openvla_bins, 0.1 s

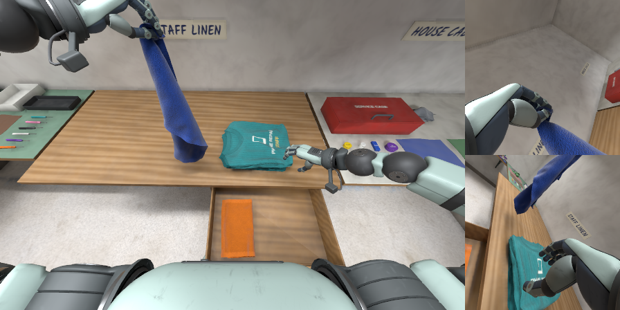R 219 30 571, -19 40 89, -70 -69 17, 52, tips 12 7 104, 18 72 105, 3 72 105, -11 73 102. L -158 -247 321, 49 -2 87, -50 81 30, 0, tips 11 -40 102, 19 -47 106, 3 -50 106, -11 -41 102. Base. Head 0 55. Camera 1517, 0 -57 -82

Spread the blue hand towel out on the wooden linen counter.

128 128 128 128 128 128 166 128 128 128 128 128 128 128 128 128 128 128 128 128 128 128 128 128 128 0 128 128 128 128 128 128 128 128 128 128 128 128 128 150 128 128 128
